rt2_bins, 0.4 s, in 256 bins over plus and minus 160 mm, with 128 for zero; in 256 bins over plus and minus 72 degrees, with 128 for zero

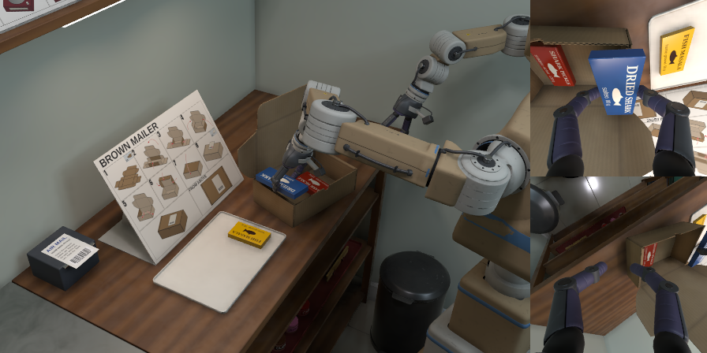R 476 -87 140, 21 42 -88, 14 88 45, 34, tips 0 -25 146, 0 25 147. L 552 239 122, 36 3 -93, -5 100 1, 49, tips 0 33 146, 0 -32 146. Base. Camera -350 1149 1058, 59 -55 -58, -68 -73 0

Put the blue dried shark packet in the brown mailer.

0 128 127 128 128 128 128 186 128 128 128 128 128 128 143 78 103 128 127 121 186 128 126 127 128 130 126 128 128 128
